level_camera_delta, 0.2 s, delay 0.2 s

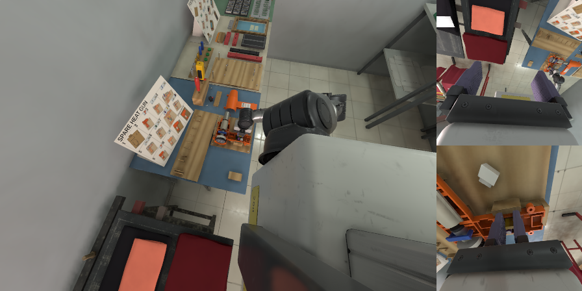R 137 791 390, 0 100 0, 97 0 -24, 17. L -310 190 -121, 0 100 0, 17 0 98, 94. Base. Head -80 69. Camera 1711, 0 93 36, 100 0 0

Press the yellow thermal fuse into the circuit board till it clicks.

R497503498500502500483 L500500499 B500500500 E500500
